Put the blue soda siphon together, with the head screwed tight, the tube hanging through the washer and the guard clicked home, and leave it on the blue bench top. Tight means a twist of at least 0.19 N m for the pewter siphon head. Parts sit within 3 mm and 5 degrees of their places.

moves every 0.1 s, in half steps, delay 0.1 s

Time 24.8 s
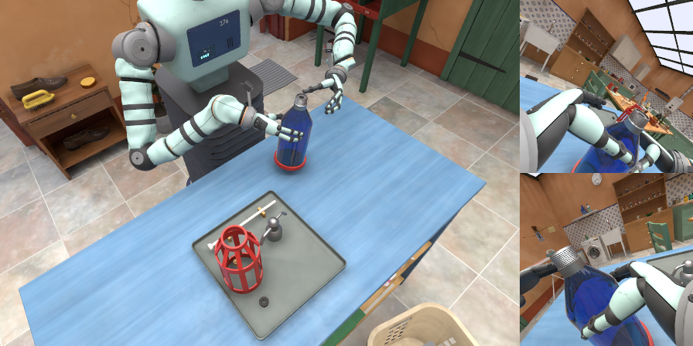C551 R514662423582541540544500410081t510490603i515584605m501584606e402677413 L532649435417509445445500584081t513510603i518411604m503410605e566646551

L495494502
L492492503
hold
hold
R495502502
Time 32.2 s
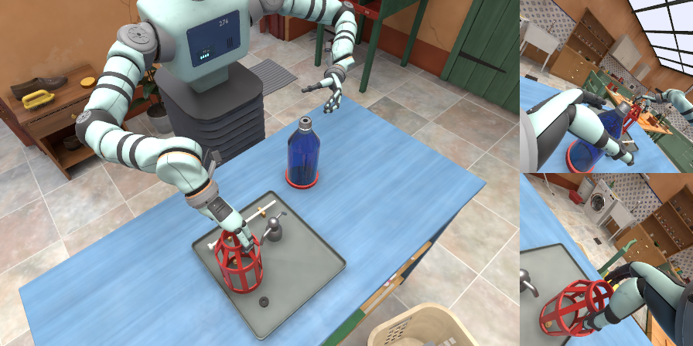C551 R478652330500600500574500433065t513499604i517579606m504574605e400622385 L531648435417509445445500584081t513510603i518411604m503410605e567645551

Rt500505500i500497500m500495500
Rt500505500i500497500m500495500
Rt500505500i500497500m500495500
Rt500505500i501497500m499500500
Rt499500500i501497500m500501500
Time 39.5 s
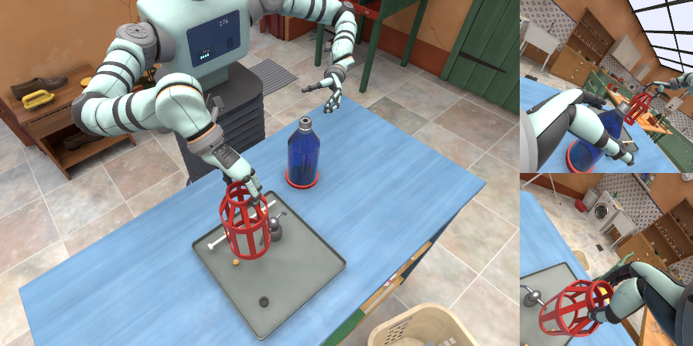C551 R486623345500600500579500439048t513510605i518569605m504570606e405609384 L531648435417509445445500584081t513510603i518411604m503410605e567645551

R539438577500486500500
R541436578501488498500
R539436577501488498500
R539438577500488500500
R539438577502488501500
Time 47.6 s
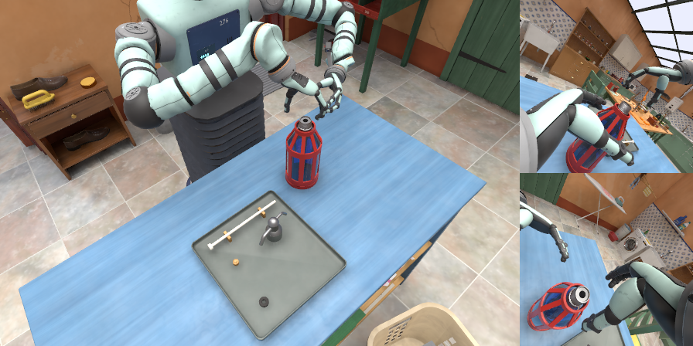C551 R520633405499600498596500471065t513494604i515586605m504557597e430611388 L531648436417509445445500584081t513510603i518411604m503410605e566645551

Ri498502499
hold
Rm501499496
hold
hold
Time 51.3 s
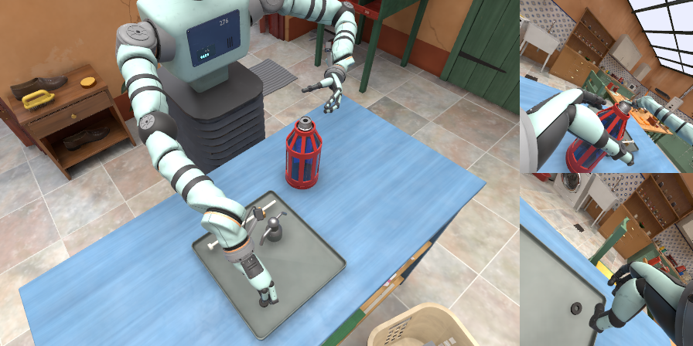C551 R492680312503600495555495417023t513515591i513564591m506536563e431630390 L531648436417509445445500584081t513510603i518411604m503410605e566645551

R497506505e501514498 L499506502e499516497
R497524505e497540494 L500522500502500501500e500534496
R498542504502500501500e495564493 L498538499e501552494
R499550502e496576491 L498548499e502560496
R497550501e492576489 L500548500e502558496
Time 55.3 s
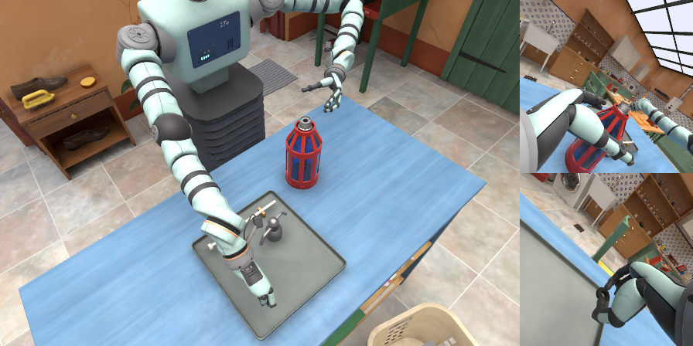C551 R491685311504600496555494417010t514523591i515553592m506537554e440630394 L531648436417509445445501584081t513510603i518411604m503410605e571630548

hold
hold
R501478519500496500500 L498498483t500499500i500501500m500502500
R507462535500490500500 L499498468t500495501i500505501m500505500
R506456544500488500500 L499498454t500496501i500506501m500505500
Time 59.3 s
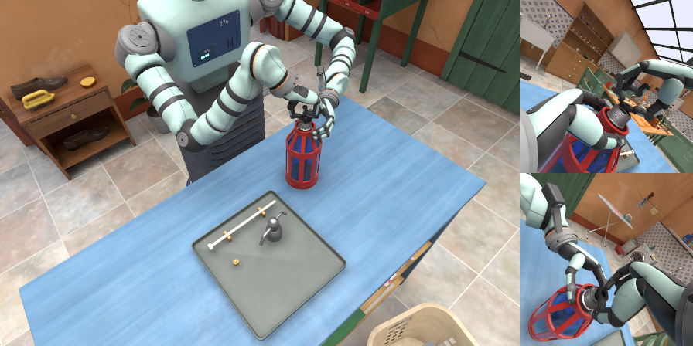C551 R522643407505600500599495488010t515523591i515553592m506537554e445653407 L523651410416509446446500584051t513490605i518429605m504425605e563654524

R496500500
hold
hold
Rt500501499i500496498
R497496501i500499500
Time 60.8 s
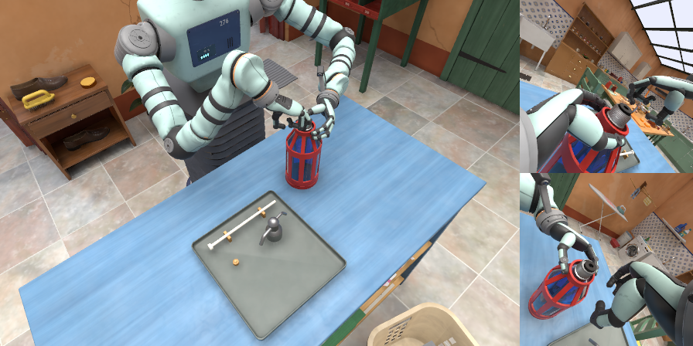C551 R508645395505600500597496475018t514518591i514560591m506537560e434656402 L523651410417509446445500584051t513490604i518429605m504425605e563654524

R427542437499520502500m500500502e436538501
R427544437499520502500e439536504
R427544437501520503500i500499500e442532508
R427544437501522503500e447530511
R429544438499522502500e450528514
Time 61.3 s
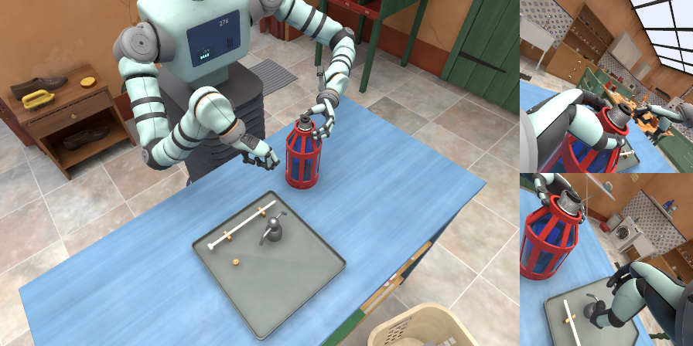C551 R488658376503600500590497456017t514518591i514560591m506537562e416666404 L523651410417509446445500584051t513490604i518429605m504425605e563654524

R429546438499522502500e453526516
R429548438501524503500e457524518
R429552441501526503500e461522518
R433554443499526502500e463520519
R435556443498526504500e467518519
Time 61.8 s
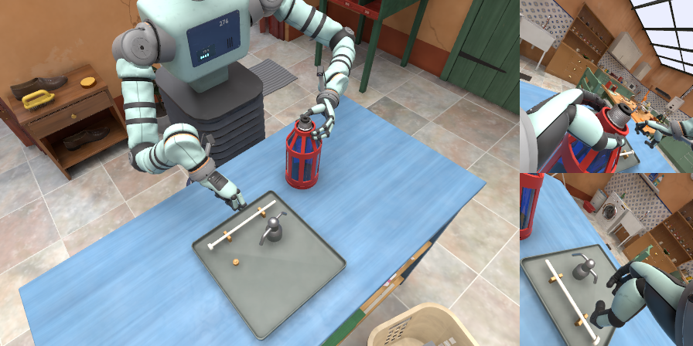C551 R469673358502600500578499437017t514518591i514559591m506537562e403673409 L523651410417509446445500584051t513490604i518429605m504425605e563654524

R443566450498528504500
R453576460499526502500
R472572476499520502500
R489558492499512502500
R497532501500506500500
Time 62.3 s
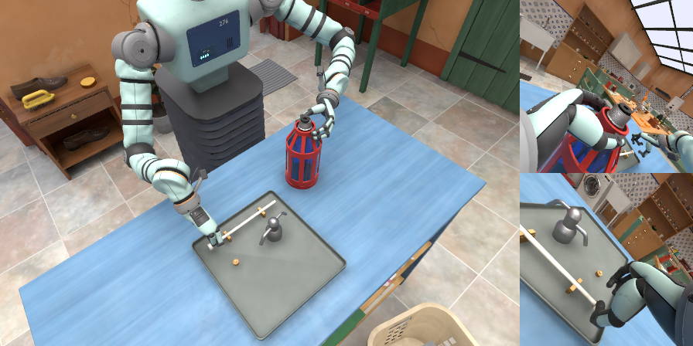C551 R458692349500600501563501423017t514518591i514559591m506537562e398678415 L523651410417509446445500584051t513490604i518429605m504425605e563655524

R501508503
hold
hold
R499496502
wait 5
R501498503
hold
hold
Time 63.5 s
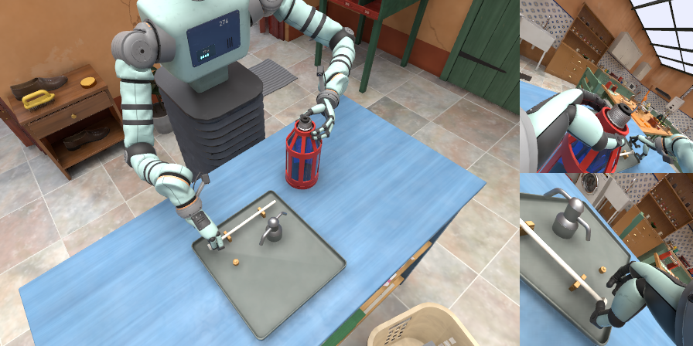C551 R458694349500600501562500422017t514518591i514559591m506537562e398679416 L523651410417509446445500584051t513490604i518429605m504425605e563655524

hold
R497506501t500505500i500495500
R497516501
R497518501i500495500
R499516502i501495500
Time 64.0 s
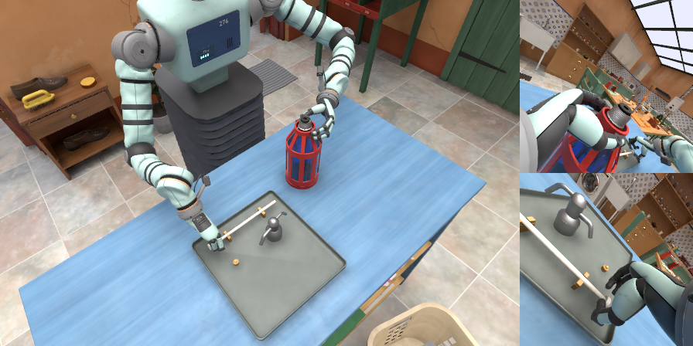C551 R458697349500600501562501422011t514523591i514555592m506537562e397679417 L523651410417509446445500584051t513490604i518429605m504425605e563655524

R499508502t501502500i501495500
Rt501502500i501495500
R499498502t500503500i500495500
Rt500503500i500495500
Rt500503500i501495500
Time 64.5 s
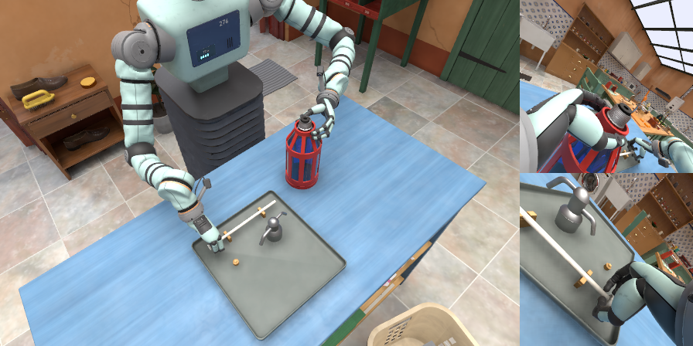C551 R458699349500600501562500422004t515526591i515547592m506537562e397680417 L523651410417509446445500584051t513490604i518429605m504425605e563655524

Rt500503500i501495500
Rt500504500i500500499
Rt500504500
Rt500500499i500499499
Rt500501498i501495498
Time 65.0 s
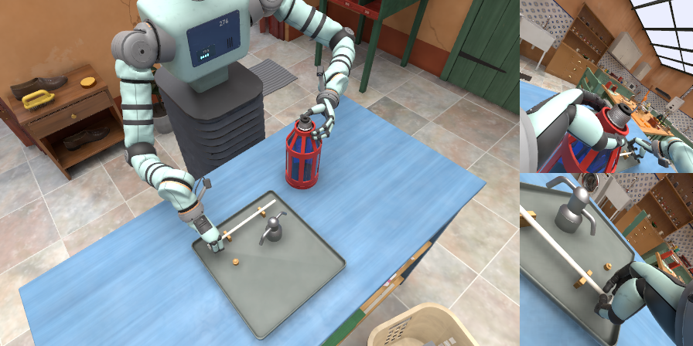C551 R458699349500600501562500422000t515530591i516547592m506537562e397680417 L523651410417509446445500584051t513490604i518429605m504425605e563655524

R497492501t500502498i501494498m500500498
R497466501t500504498m500500497
R499434502i501494497
R501410503498500499500t501506498i501494497m500500497
R505400503496498500500t501507497i501493496e522474466
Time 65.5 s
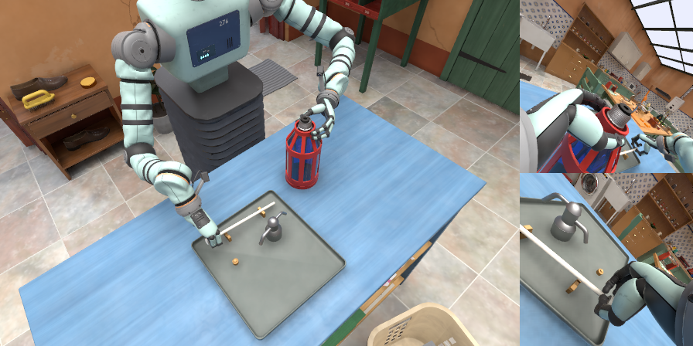C551 R458686349500600500562500422000t515529591i516545592m506537559e398677413 L523651410417509446445500584051t513490604i518429605m504425605e563655524

R518404505488488498500t501508496i501493496m500500497e525476470
R532416508481480497500t501509496i502492496
R537426510477476497500
R539432511474474498500t501510495i501491495m500500498
R539436511475474496500t501511494i500491494
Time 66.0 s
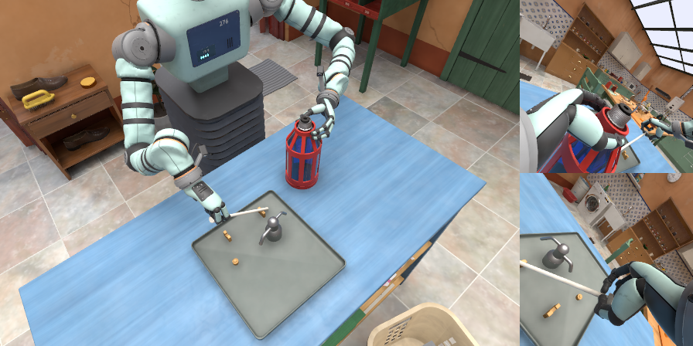C551 R467664350504598482575485436000t515529591i519544592m506537556e403671407 L523651410417509446445500584051t513490604i518429605m504425605e563655524

R540436510475474496500t501512493i499490493m500500498
R538436509475474496500
R538436509475474496500t502509496m500501498
R537438510475474496500i501492495
R523462508484484496500
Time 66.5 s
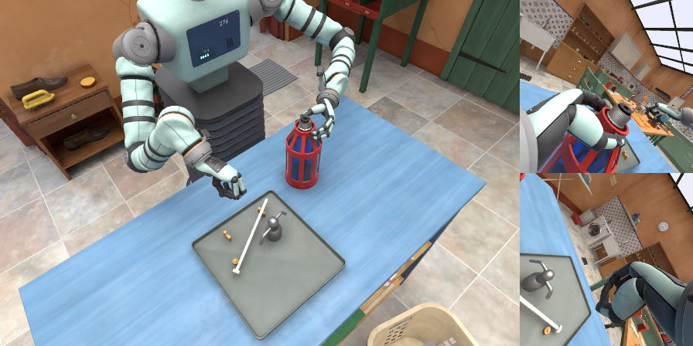C551 R478648352513592463587471459000t515533589i517541590m506538553e406666402 L523651410417509446445500584051t513490604i518429605m504425605e563655524

hold
Rt501509495
R499496502500500500500t501509496i501493496
R499496502t500503499i500498499m500501498
R499504497503498499500t500501499i500500499m500500498
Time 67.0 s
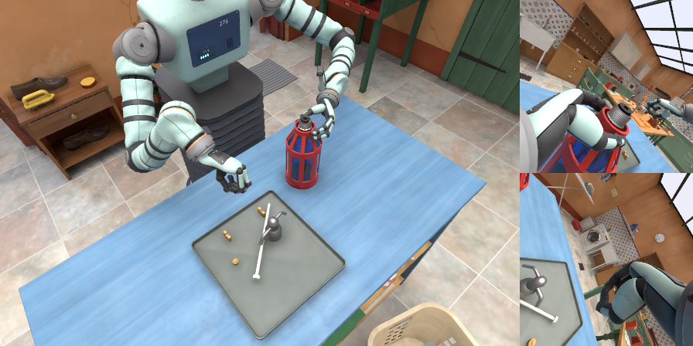C551 R480646352516590459588469465000t514533590i517541591m506538552e407665401 L523651410417509446445500584051t513490604i518429605m504425605e563655524

R502524483507494499500t500495501i499507501m500499502
R508544468512488502500t500489501i498515501m500497507
R512558455517484502500t500487501i498518501m500499507
R512566450518482500500t500489501m500498507
R512572450518482500500t500494500m499500505
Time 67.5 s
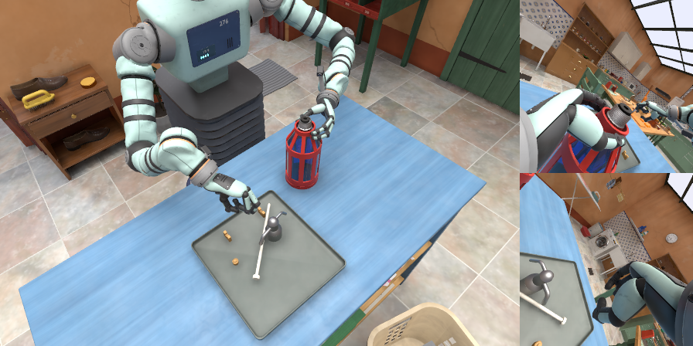C551 R483659343519595473592474472014t514520591i514559592m506536559e409664400 L523651410417509446445500584051t513490604i518429605m504425605e563655524

R511574454518484500500e533486492
R511576458518484500500t500500499i500500499m500501502
R511578465516486499500i500499500
R509580471512488499500
R505576478509490500500
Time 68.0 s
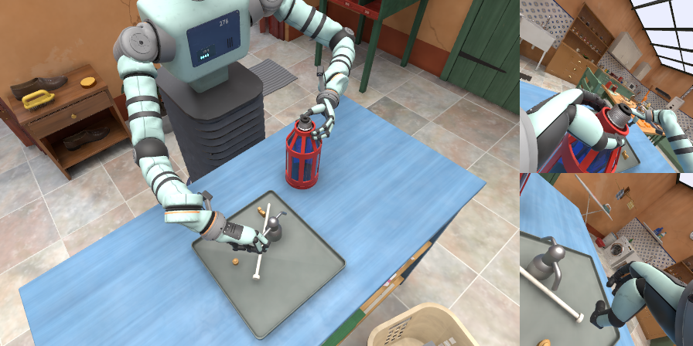C551 R486682332521597492596478482017t514519590i514560592m505536562e418658398 L523651410417509446445500584051t513490604i518429605m504425605e563655524

R503560486506492501500
R502538492504496502500
R499518497
hold
R498496504500500500500
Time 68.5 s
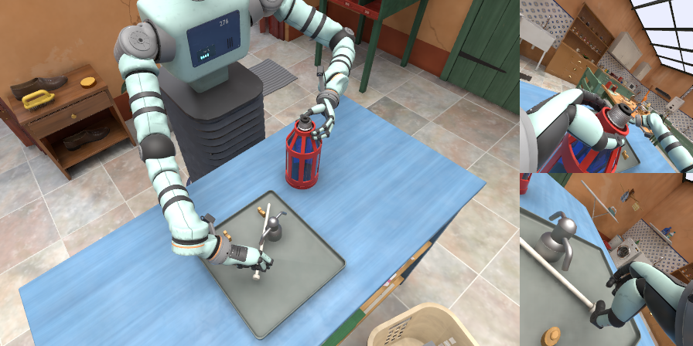C551 R487692329521598497597479485017t514519590i514560592m505536562e422654396 L523651410417509446445500584051t513490604i518429605m504425605e563655524

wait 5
R497496505
hold
hold
hold
R500500504500500509500t500504500i500495500
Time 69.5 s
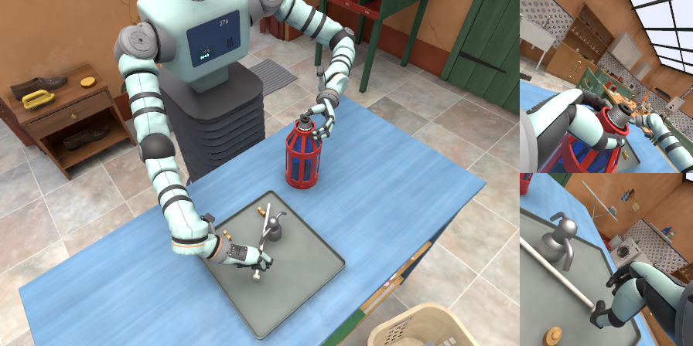C551 R487692329521598497597479485017t514519590i514560592m505536562e422654397 L523651410417509446445500584051t513490604i518429605m504425605e563655524

R501506507502500517500t500505500
R501520507502500513500i500495500
R502530505i501495500
R500536504t501502500i501495500
R496532503t501502500i501495500
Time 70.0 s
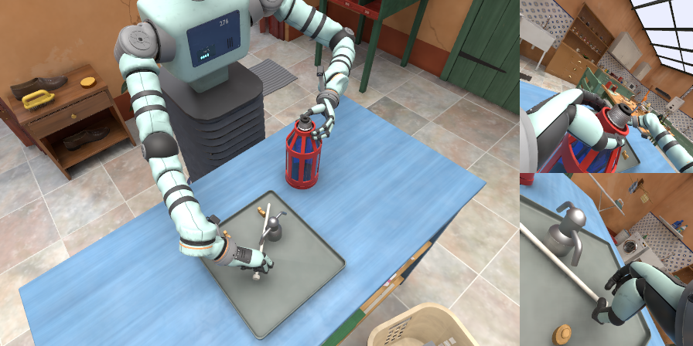C551 R487699330512599498598488485008t514524590i515552592m505536562e425652396 L523651410417509446445500584051t513490604i518429605m504425605e563655524

R496518503t500503500i500495500
Rt500503500i500495500
Rt500503500i501495500
Rt500503500i501495499
Rt500504500i500498500
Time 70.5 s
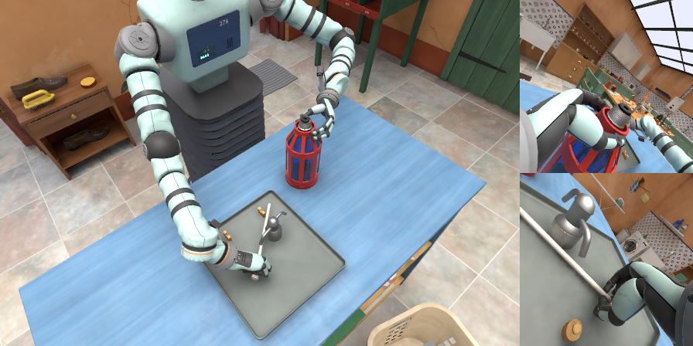C551 R487702330512599498598488485001t515527591i516546592m506536562e426652396 L523651410417509446445500584051t513490604i518429605m504425605e563655524

Rt500501499i500498499
Rt501503497i501496497m500500498
Rt501505497i502494496m500500497
Ri501494496
Rt500506498i500494497m500500497
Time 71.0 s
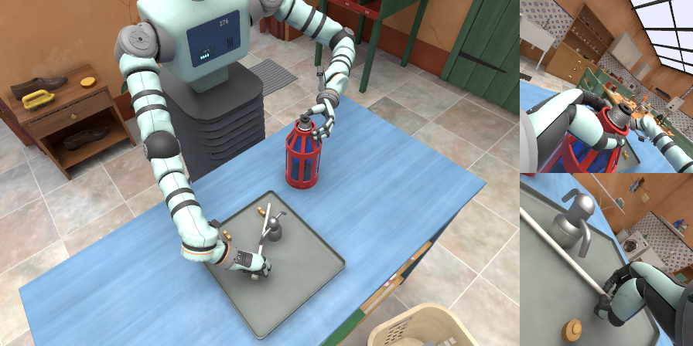C551 R487702330512599498598488485000t515528590i517544591m506536560e426652396 L523651410417509446445500584051t513490604i518429605m504425605e563655524

Rt500505499i500495498
Rt500501499i501499499m500500501
Rt500499500i501501500
Rt500498500i500502500 Lt506458485i499529493
Rt500498500i500502500
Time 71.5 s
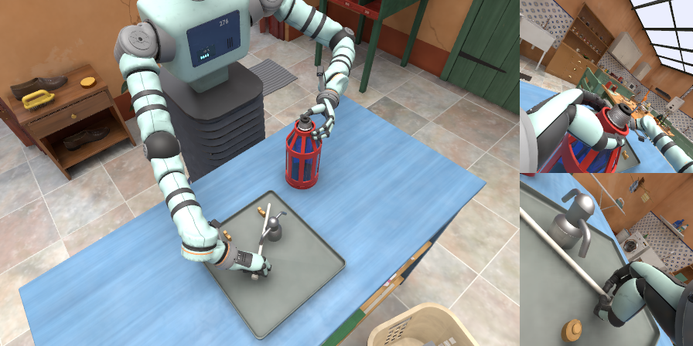C551 R487702330512599498598488485001t515527590i517545592m506536560e426652396 L523651410417509446445500584051t513490604i518429605m504425605e563655524

Rt500497500i500502500
Rt500496500i501503500
Rt500498500i500506500m500500501
Rt500501500i499505500m500500502
hold
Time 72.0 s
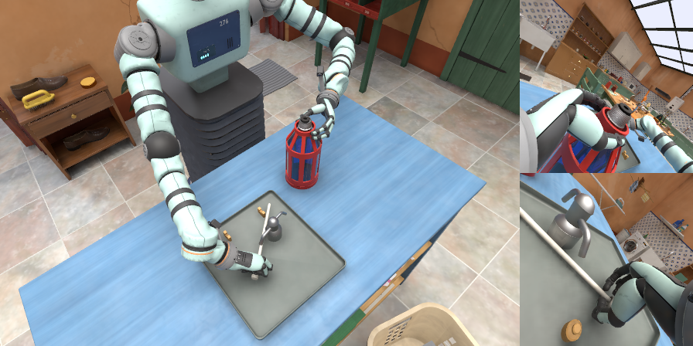C551 R487702330512599498598488485007t515524590i517551592m506536561e426652396 L523651410417509446445500584051t514490604i518429605m504425605e563655524

Rt500502500i499501500
Ri499501500
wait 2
R496494503t500504500i500495500
R496492503
Rt500504500i501495500
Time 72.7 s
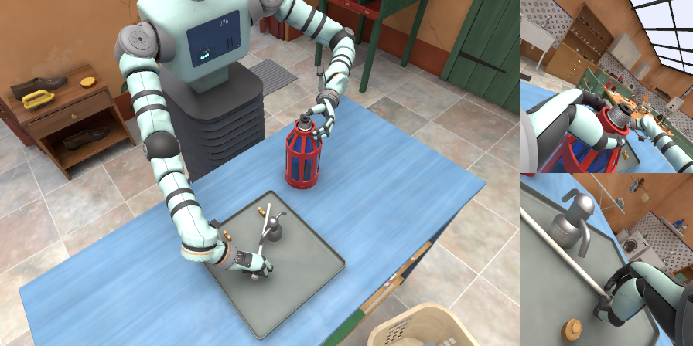C551 R487701330512599498598487485002t515528590i515550592m506536562e426652396 L523651410417509446445500584051t514490604i518429605m504425605e563655524

Ri501495500
Rt500502500i501495500
Rt500498500i500499500
Rt500501499i500498498
Rt500504498i500496497m500500498
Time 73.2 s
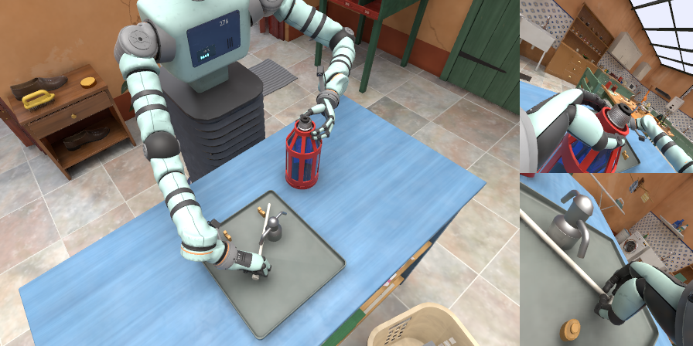C551 R487701330512599498598487485000t515529591i516546592m506536562e426652396 L523651410417509446445500584051t514490604i518429605m504425605e563655524

Rt501506497i501495497m500500497
hold
Rt501507497i501494497m500500497
hold
Rm500500497
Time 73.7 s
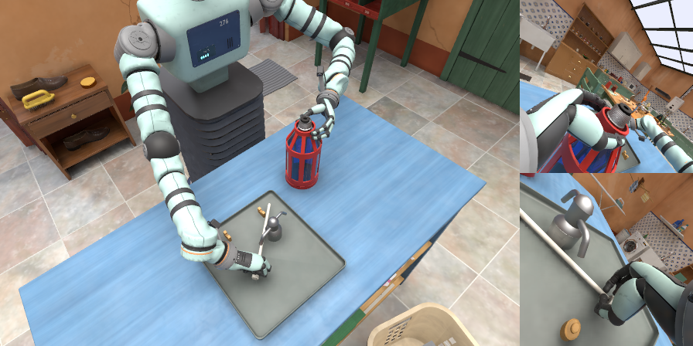C551 R487701330512599498598488485000t515530590i516546592m506537558e426652396 L523651410417509446445500584051t514490604i518429605m504425605e563655524

hold
R496494503500502500500t501508496i502493496m500500497
R491484504500504500500t501509495i502492495
R487474507500508500500i501491495m500500498
R482478509500512500500t500510495m500501498
R477484509500514500500t500509495
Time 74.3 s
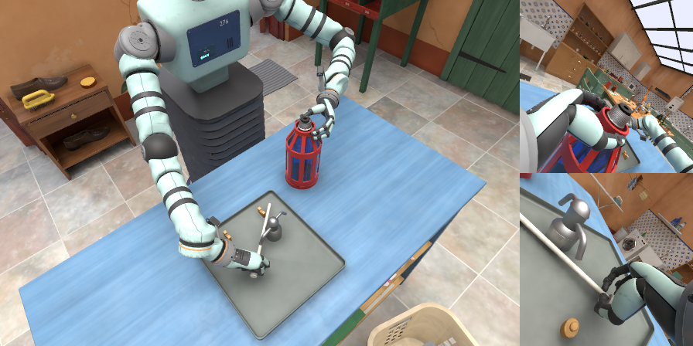C551 R486699330512599498597488481000t516530590i520545592m506537554e423655397 L523651410417509446445500584051t514490604i518429605m504425605e563655524

R475488509500514500500
R477486510500514500500i496491493
R479472510500512500500
R482454509501510498500
R488434505501508498500
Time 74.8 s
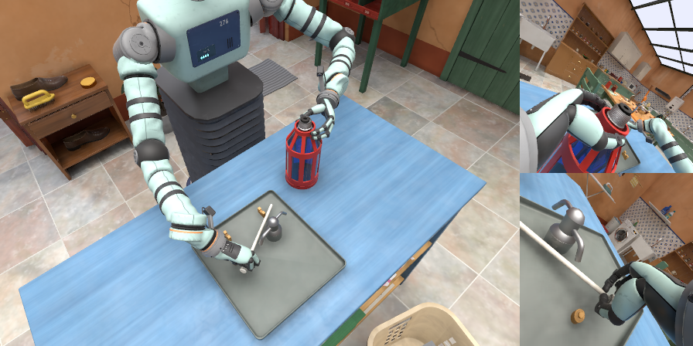C551 R480694332511599495594488468000t514530590i515545592m506538553e414662400 L523651410417509446445500584051t514490604i518429605m504425605e563655524

R494424503
R496426503
R499438502
R499462502
hold
